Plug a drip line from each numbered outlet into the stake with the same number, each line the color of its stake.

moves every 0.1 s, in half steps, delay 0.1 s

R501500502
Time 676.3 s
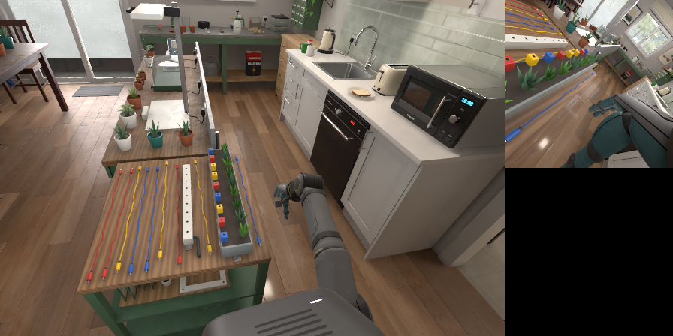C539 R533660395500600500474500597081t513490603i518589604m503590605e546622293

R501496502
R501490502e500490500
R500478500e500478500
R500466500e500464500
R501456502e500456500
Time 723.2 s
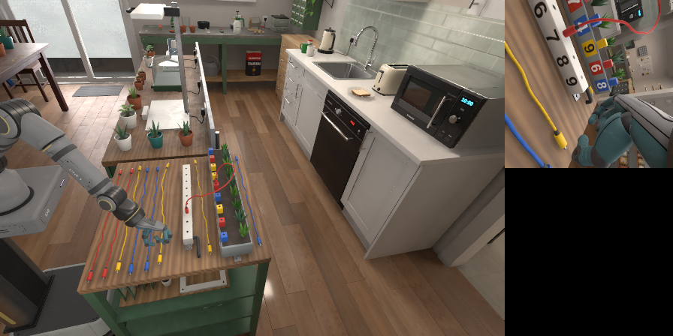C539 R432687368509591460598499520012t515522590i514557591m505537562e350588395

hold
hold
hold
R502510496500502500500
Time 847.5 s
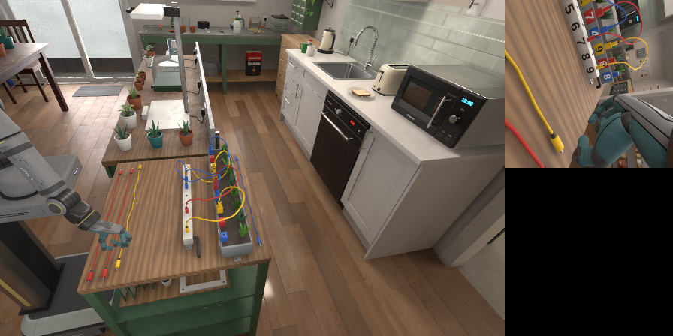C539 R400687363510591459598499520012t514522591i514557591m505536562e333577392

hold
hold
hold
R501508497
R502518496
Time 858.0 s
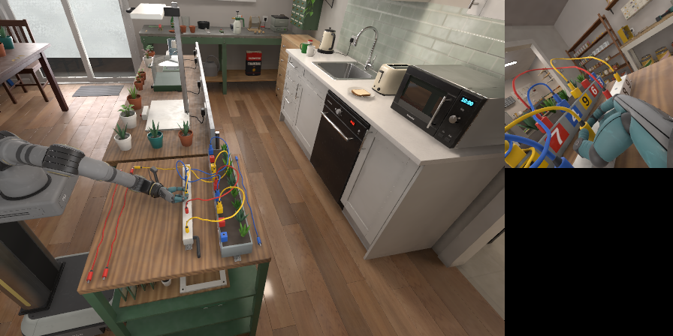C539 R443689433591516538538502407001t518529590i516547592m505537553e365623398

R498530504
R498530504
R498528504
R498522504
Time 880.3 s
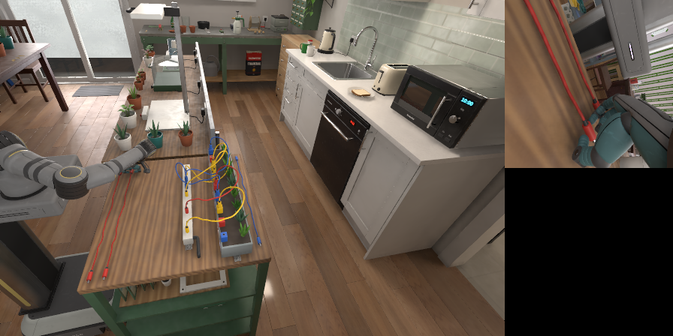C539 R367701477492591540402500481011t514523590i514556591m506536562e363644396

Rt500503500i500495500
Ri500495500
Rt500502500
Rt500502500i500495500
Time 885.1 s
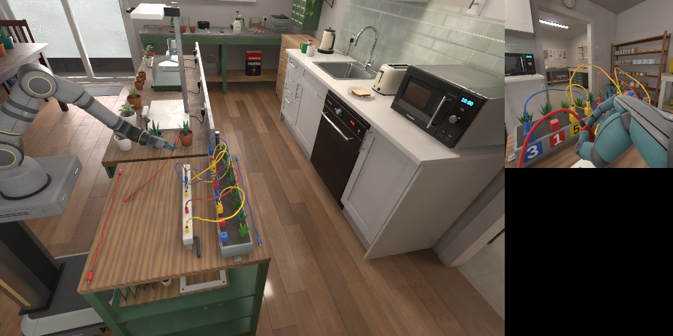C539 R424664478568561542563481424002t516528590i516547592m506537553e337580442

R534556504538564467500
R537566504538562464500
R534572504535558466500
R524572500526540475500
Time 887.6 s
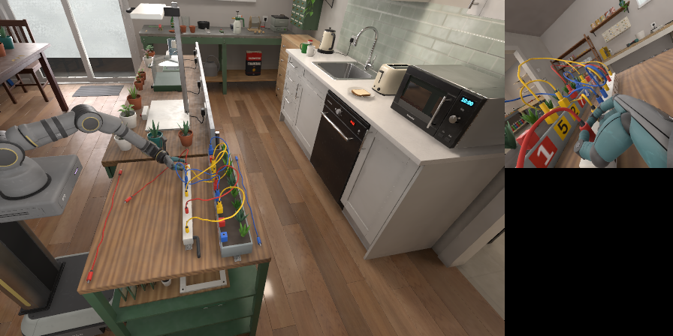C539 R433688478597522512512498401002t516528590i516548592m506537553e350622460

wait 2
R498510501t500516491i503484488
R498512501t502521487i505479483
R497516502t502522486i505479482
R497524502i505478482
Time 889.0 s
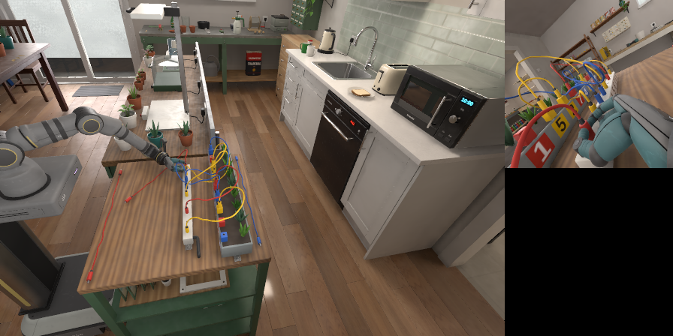C539 R433690478597522512513498401001t518529590i516548592m506537553e350624460

R497498499
Rt501522485
hold
hold
Rt501512493i503487492
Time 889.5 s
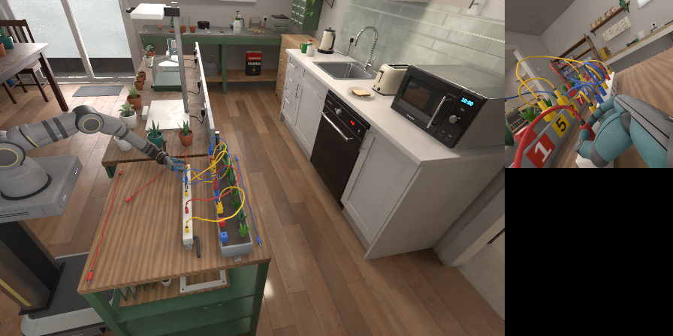C539 R433689478597523512513498401001t517529590i515548592m506537553e350623460

Rt501500500i500499500
Rt500499500i500501500
Rt500498500i500501500
Ri500501499
Rt500497499i500502499
Rt498493501i499508499m500499503
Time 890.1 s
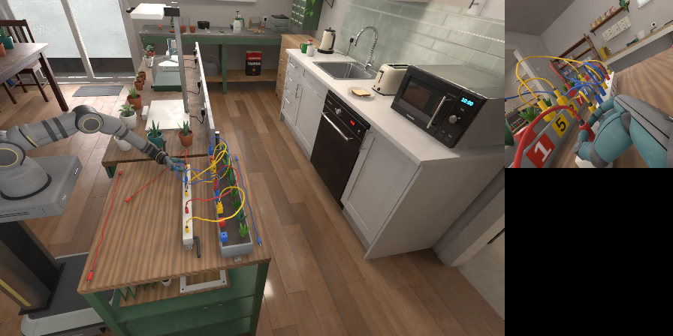C539 R433689478597523512513498401004t517527590i515551593m506537553e350622460

Rt498495501i499508499m500500505
Ri499505499m500500505
Rt499500500i500501500m500500505
Ri500499500m500500504
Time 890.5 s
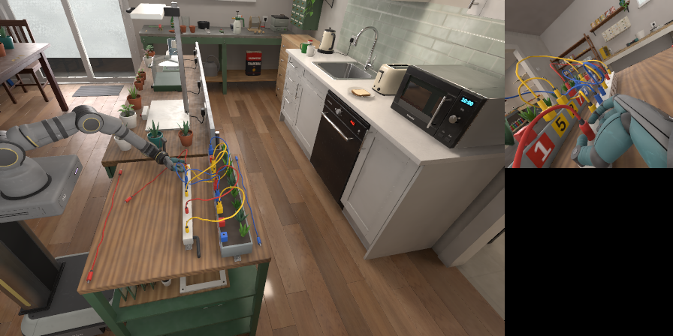C539 R433689478597523512513498401013t515522591i514558591m506537557e350623460

Rm500500503
R485494496m500500502
R456484492
R429474485494496509500
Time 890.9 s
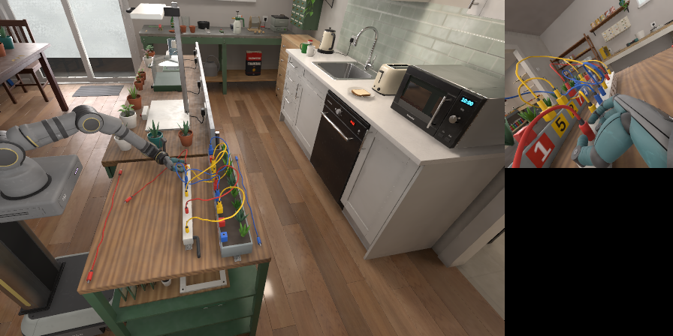C539 R432689478597523512513498401013t515522591i514557591m506537561e350622460

R415466475481488525500
R417464467469482540500
R425466461464478551500
R437470458464476554500
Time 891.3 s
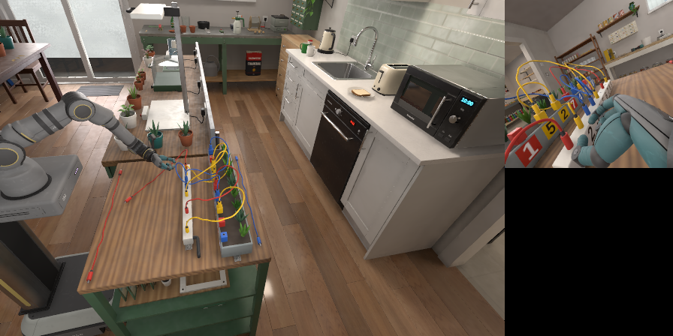C539 R419684475592535515519491402012t515522591i514557591m506537562e346607459

R446474457462474555500
R451478453461474553500
R453482452461474553500
R453486449462476555500
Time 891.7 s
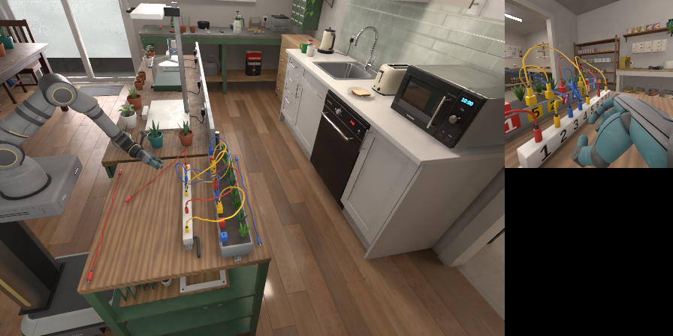C539 R408681467573566516539479410012t515522591i514557591m506537562e341589450

R454488447462476555500
R456492446462474555500
R457496444462474555500
R458500442462474555500
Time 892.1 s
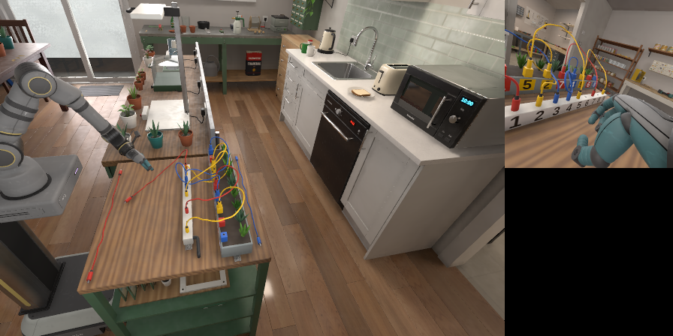C539 R399679458546589507560475424012t515522591i514557591m506537562e335579440

R458504439462474555500
R459510436461474553500
R459516436461474553500
R460522438461476553500
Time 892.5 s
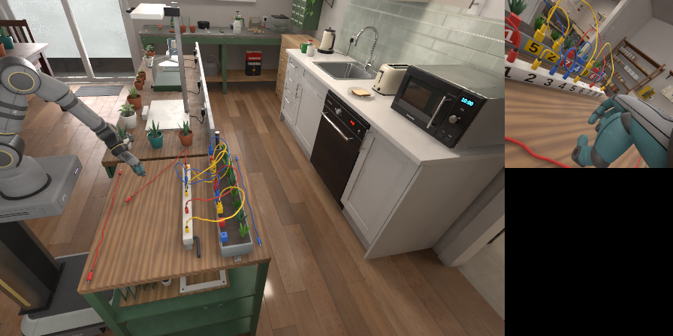C539 R390680447515598490578482440012t515522591i514557591m506537562e331574433

R463528443464476551500
R470534453470480542500
R479540466479486529500
R488534479488492518500
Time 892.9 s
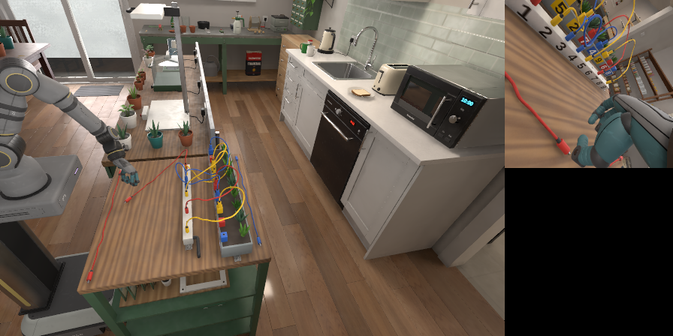C539 R382685436489594468589496455012t515522591i514557591m506537562e333574431

R495522489
hold
hold
hold
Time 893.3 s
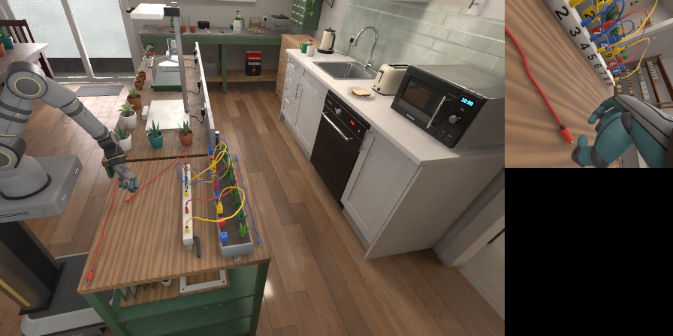C539 R380689433482591463591500458012t515522591i514557591m506537562e337577432

R501506497
R499516496
R498528494
R498536494
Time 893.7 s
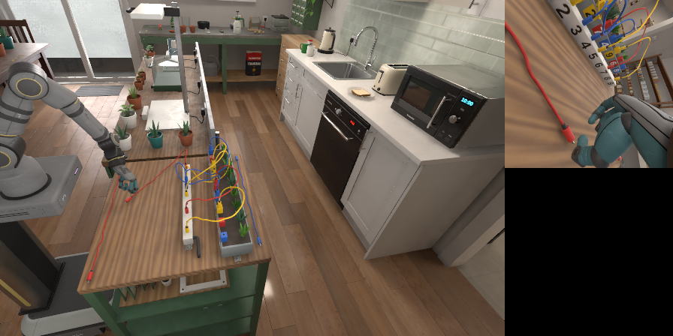C539 R380691433483591463591500458012t515522591i514557591m506537562e338577433

R498540494
R498542497
R499534498
R499526498
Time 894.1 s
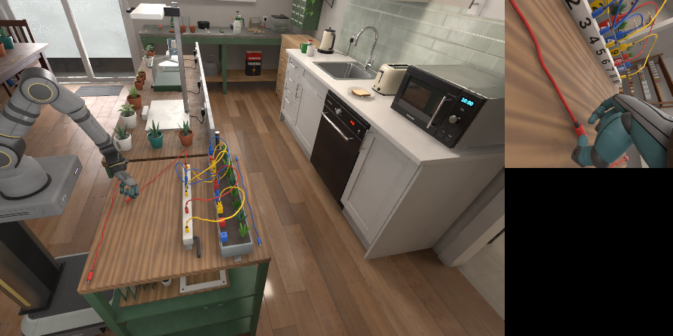C539 R380698432482591463591500458012t515522591i514557591m506537562e342581435

hold
hold
R502500499
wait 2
Rt500505500i501495500
hold
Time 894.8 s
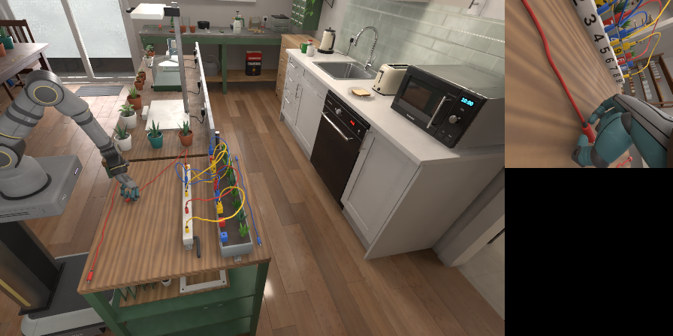C539 R380701432483591463591500458012t515522591i514557591m506537562e344584437

Ri501495500
Ri500495500
Ri500495500
Rt500501500i501495500
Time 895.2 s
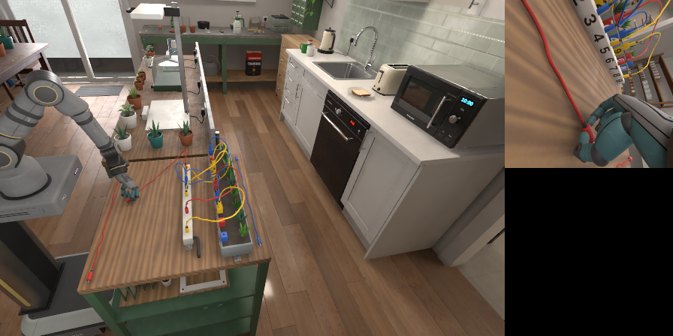C539 R380701432483591463591500458005t515527591i515551592m506537562e344584436

Rt500500499i500498499
Rt500506496i501494496m500500498
Rt501512493i502490493m500500497
Rt501513493i502489493
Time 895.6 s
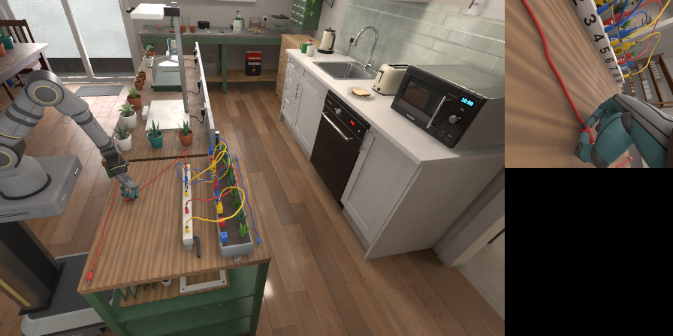C539 R380701432483591463591500458003t515527590i515548591m506537562e344584436

R503482501t502514493i503487492m500500497
R508452504
R523416513505502494500i500486492m500500497
R544390526517504486500
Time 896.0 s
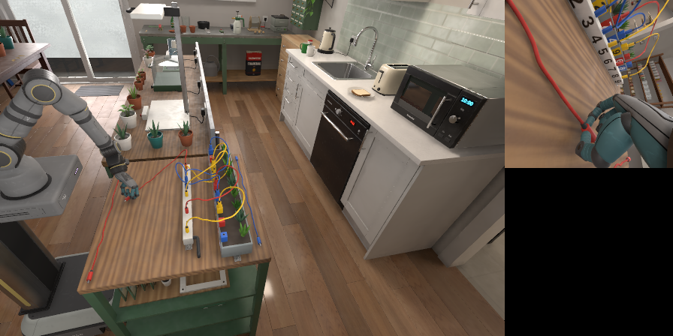C539 R380698432483591463591500458002t514528589i516548591m506537558e342582435

R566380540530508477500t502512495i503488493m500500497
R580382550541510467500t502509496i502490494
R592394556548512460500m500500498
R599410561551514458500m500501498
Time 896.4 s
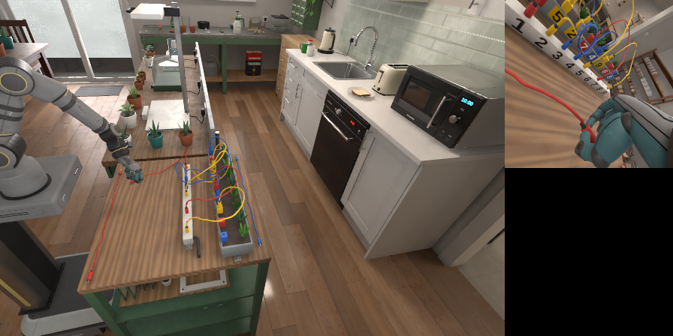C539 R390678439493597478589496454002t515528590i515548592m506537555e331572428

R603424563553514457500t501511495i501489493
R604436564554514456500t502512494i501488492
R602446564556514455500t502513494i501487491
R603458566556514455500
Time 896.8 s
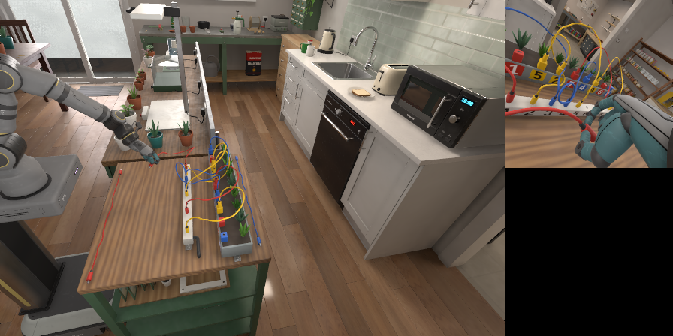C539 R409664451518598509582490444002t514528590i518548592m506538553e327570426

R604466567557514456500
R605476569556514457500
R607486568554516456500
R605496569556516455500
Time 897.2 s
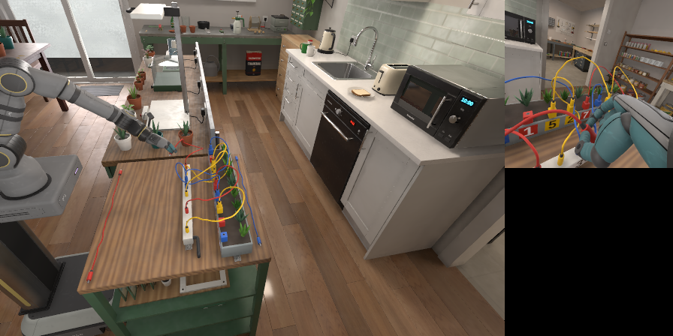C539 R428656464544582537574490433002t515528590i515548592m506538553e334574430

R606508571556514455500
R607520572556514455500
R603540570551512458500
R596562566543510464500
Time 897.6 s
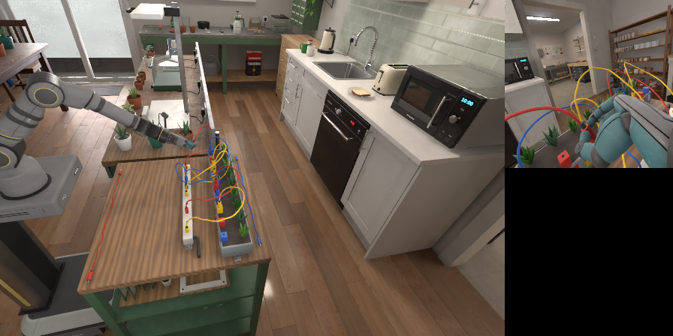C539 R448655477567551554565495424002t515528590i515548592m506538553e347587436

R573576550529508475500
R545576530516504484500
R519558514
R507534503
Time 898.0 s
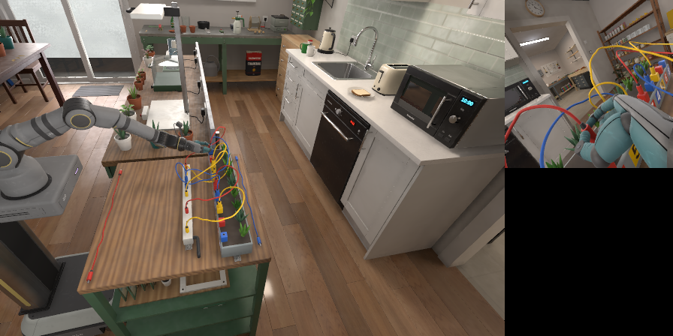C539 R462666487576528558561501420002t515528590i515548592m506538553e358609443

R500512500500500500500
hold
R499500498
hold
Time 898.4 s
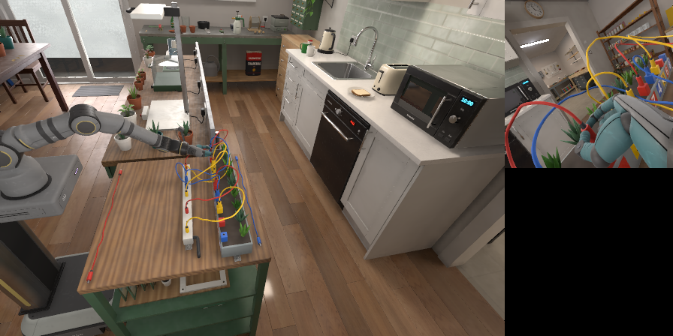C539 R463670487577526558560500420002t515528590i515548592m506538553e359614444

hold
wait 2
R501506497509500489500
R501512497515500480500
R499516498514500481500
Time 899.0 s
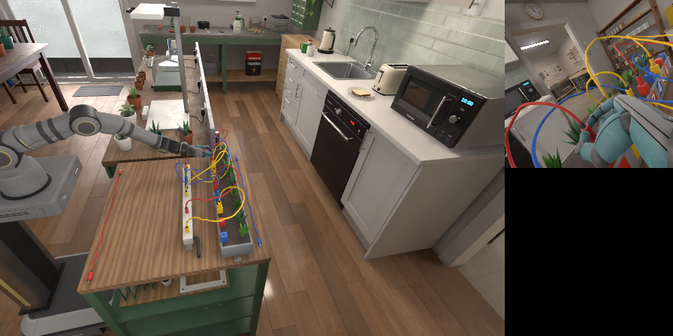C539 R463670487578522559560501420002t515528590i515548592m506538553e359614444

R500512500
R499512498
R499514498
R500514500
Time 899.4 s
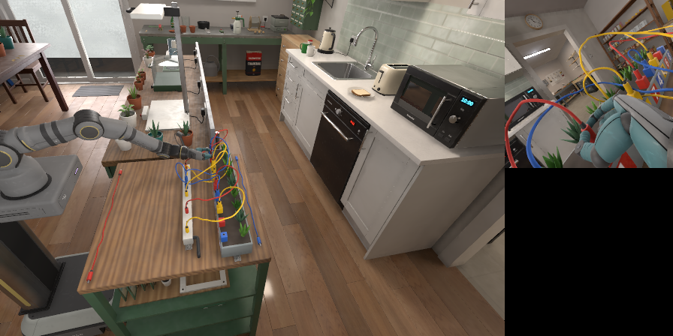C539 R463673487579515560560500420002t515528590i515548592m506538553e360619445

R498514501
R498514501
hold
hold
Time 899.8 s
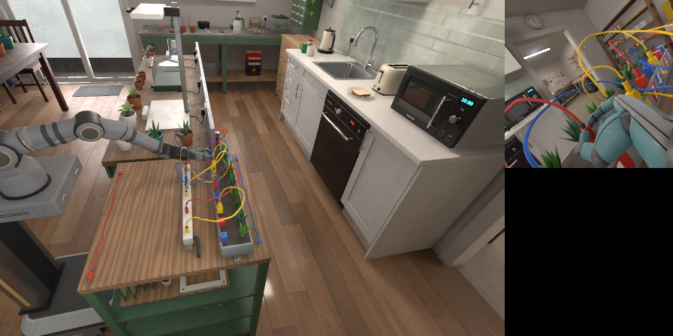C539 R463674488579515560560500420002t515528590i515548592m506538553e360621445

hold
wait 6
Rt502513495i503486490
hold
hold
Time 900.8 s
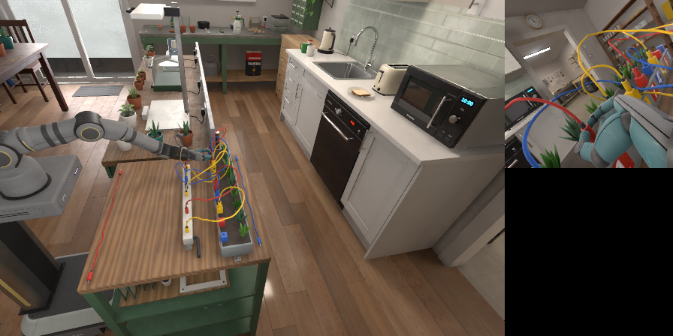C539 R463674488579515560560500420002t515528590i516548592m506538553e360621445

R499506498t502515493i503484488
R499508498t503521488i505479482
R499514498t503521487i505479481
R497520499t503523487i505478481
R497528499
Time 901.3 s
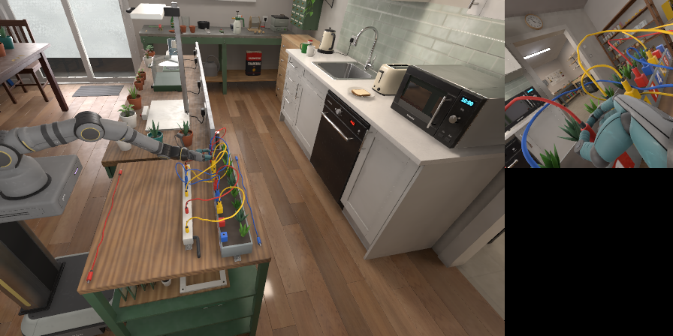C539 R463674487579515560560500420002t516529590i516548592m506538553e360621445

R498530501
R496528501502500499500t502523484i505478482
R496526501
R497516499
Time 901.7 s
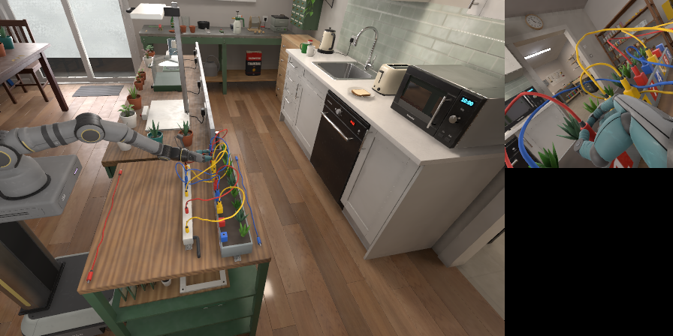C539 R463675487579514560561500420001t517529590i516548592m506538553e361623445

R497506499
R499502498
R499500498
R498498497
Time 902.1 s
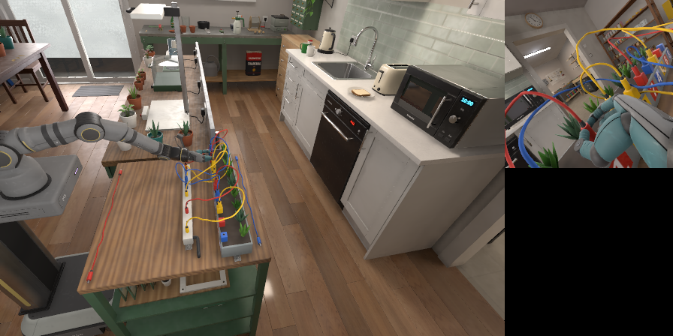C539 R463675487578515560561500421001t516530590i516548592m506538553e360622445

R498500497
hold
hold
Rt501512493i502487492
Rt501500500i500499500
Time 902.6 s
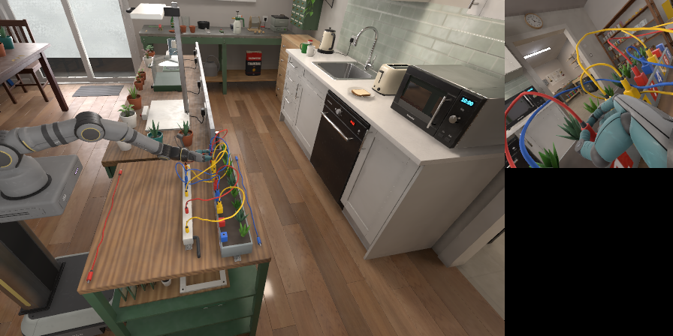C539 R463675487578515560561500421001t515530590i515548592m506538553e360621445

Rt500499500i499501500
Rt500499500i499502500
Rt500499499i500502499
Rt500498499i500502499
Rt499493500i499507499m500499503
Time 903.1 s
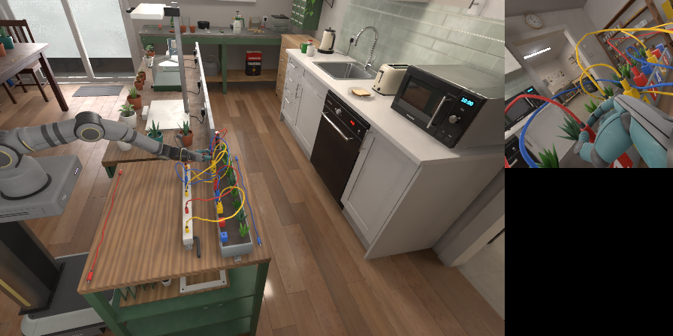C539 R463675487579515560561500421005t515527590i515551593m506538553e360621445

Rt499492501m500500505
Rt499496501i499504500m500500505
Rt499500500m500500505
Rt500502500m500499504
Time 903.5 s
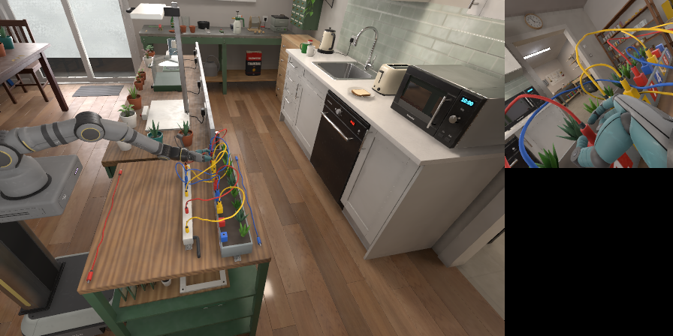C539 R463675487579515560561500420014t515520591i514557592m506537557e360621445

Rm500499504
R488498489
R465494470
R441486446491496501500
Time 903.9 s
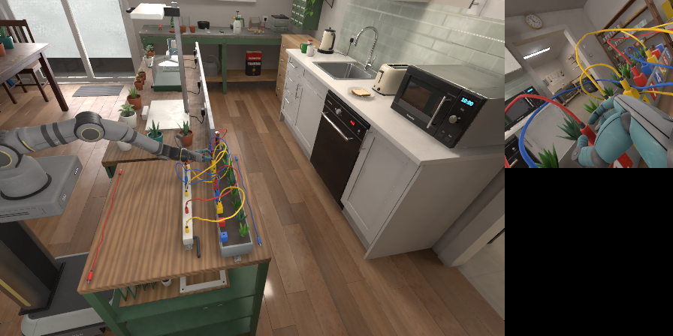C539 R462675487579515560561500420012t514522591i514557592m506536562e360621445

R424480421476490507500
R420474404460482513500
R424478395450478519500
R425482389444476521500
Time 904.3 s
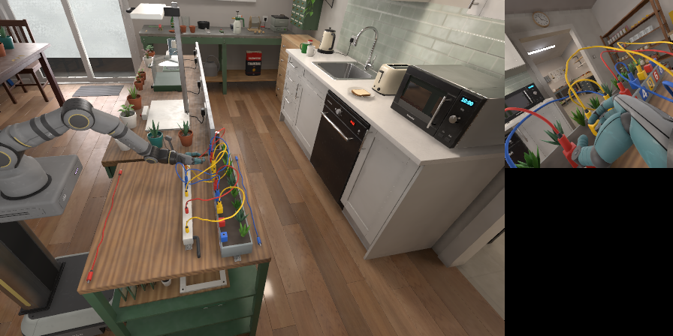C539 R451672475575525562565493424012t514522591i514557592m506536562e358604439

R427488385443476522500
R428490380441476523500
R428494377441476523500
R429496374443476522500
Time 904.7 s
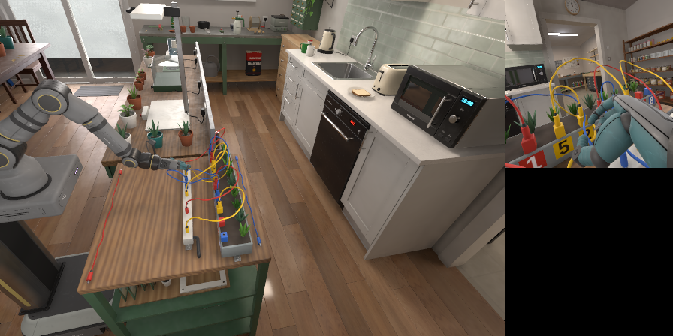C539 R438671456561554558577479439012t514522591i514557592m506536562e349587431

R429500371444476521500
R431502373447476522500
R432506375449476520500
R433508374450478519500
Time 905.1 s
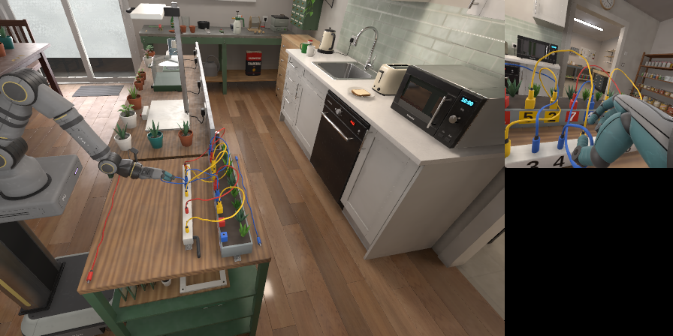C539 R425671433545578543587472460012t515522591i514557592m506536562e340577422

R433508374452480518500
R434510375452480518500
R434512375455480519500
R434516375455480519500
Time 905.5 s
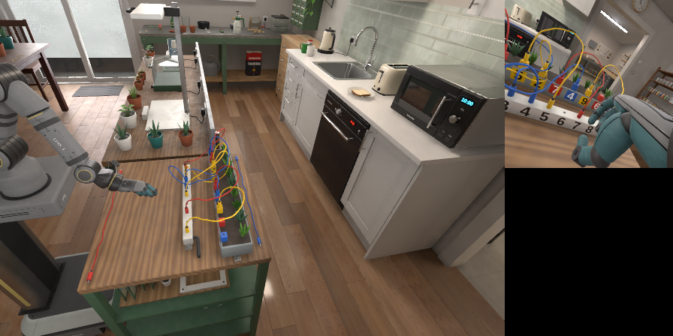C539 R412673410531592522594473481012t515522591i514557592m506536562e333572415

R436518374456482518500
R436520374456482518500
R437522376458482517500
R436526377458482517500
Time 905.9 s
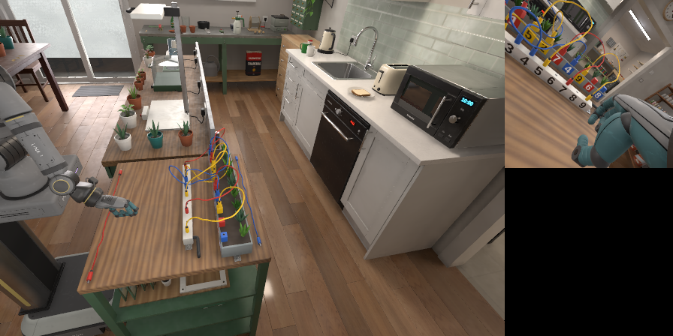C539 R400677387520598499598480499012t515522591i514557592m506536562e330571410

R437530379458482517500
R439532382458482517500
R443536389460484515500
R453540406466486514500
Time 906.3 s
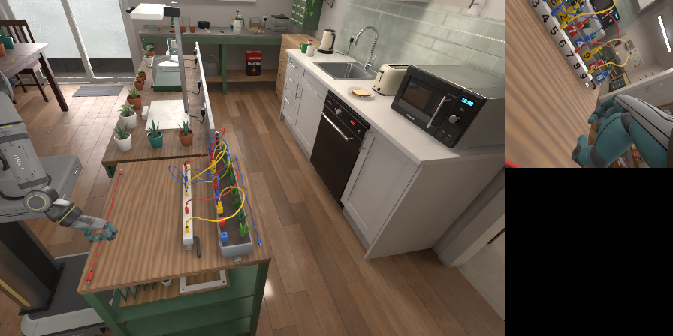C539 R389682365512596475599491514012t515522591i514557592m506536562e333573405

R465540432477490509500e544534480
R479532459
R492518481494498502500
hold
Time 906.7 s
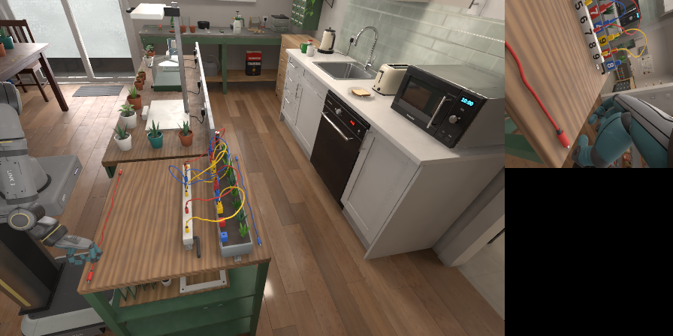C539 R382688351509592461598500522012t515522591i514557592m506536562e340578401

hold
R501500502
hold
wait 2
R501500502
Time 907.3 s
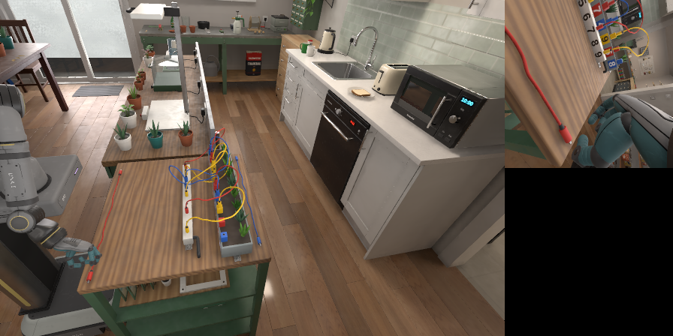C539 R381689350509591460598500522012t515522591i514557592m506536562e341579401

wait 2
R502510499
R501520497
R502530496500502500500
R501536494
